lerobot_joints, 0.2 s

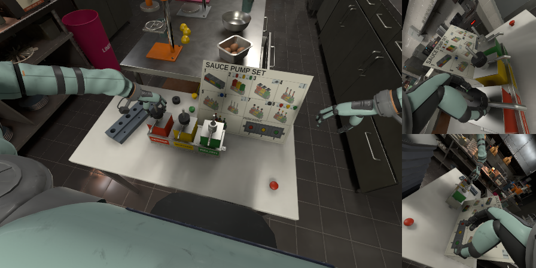R joints 35 69 -28 97 129 -86 -25, 441 -299 287, 0 0 -100, 26 97 0, 44, tips 12 11 105, 18 67 106, 3 67 106. L joints 60 79 -86 102 111 -29 -22, 447 294 187, 0 1 -100, -63 78 0, 37, tips 21 -13 104, 21 -64 106, 3 -61 105. Torso joints 386. Base. Head 14 57. Camera 70 16 703, 51 13 -85, 24 -97 -1
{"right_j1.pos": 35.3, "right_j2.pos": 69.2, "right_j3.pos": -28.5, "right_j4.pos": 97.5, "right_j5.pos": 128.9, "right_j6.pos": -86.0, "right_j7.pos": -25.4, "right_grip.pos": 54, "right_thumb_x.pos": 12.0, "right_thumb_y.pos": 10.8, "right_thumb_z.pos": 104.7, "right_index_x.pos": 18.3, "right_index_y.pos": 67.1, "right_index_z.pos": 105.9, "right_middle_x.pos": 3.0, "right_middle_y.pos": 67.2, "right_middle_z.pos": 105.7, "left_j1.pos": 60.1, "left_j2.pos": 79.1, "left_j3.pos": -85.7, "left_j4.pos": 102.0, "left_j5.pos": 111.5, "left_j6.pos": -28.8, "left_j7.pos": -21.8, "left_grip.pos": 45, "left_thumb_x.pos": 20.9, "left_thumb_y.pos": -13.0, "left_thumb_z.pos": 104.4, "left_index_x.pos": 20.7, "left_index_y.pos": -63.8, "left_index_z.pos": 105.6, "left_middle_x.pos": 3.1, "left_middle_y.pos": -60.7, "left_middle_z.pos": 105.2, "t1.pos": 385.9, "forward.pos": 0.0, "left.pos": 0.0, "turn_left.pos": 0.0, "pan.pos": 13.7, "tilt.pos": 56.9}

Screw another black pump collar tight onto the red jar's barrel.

{"right_j1.pos": 35.3, "right_j2.pos": 69.2, "right_j3.pos": -28.5, "right_j4.pos": 97.6, "right_j5.pos": 128.9, "right_j6.pos": -85.9, "right_j7.pos": -25.3, "right_grip.pos": 55, "right_thumb_x.pos": 12.2, "right_thumb_y.pos": 10.5, "right_thumb_z.pos": 104.7, "right_index_x.pos": 18.2, "right_index_y.pos": 67.1, "right_index_z.pos": 105.9, "right_middle_x.pos": 3.0, "right_middle_y.pos": 67.2, "right_middle_z.pos": 105.7, "left_j1.pos": 57.5, "left_j2.pos": 78.0, "left_j3.pos": -81.6, "left_j4.pos": 99.5, "left_j5.pos": 122.1, "left_j6.pos": -34.6, "left_j7.pos": -34.6, "left_grip.pos": 27, "left_thumb_x.pos": 5.1, "left_thumb_y.pos": -37.0, "left_thumb_z.pos": 97.9, "left_index_x.pos": 19.2, "left_index_y.pos": -48.6, "left_index_z.pos": 102.1, "left_middle_x.pos": 5.3, "left_middle_y.pos": -49.2, "left_middle_z.pos": 101.2, "t1.pos": 385.8, "forward.pos": 0.0, "left.pos": 0.1, "turn_left.pos": 0.0, "pan.pos": 13.6, "tilt.pos": 57.0}
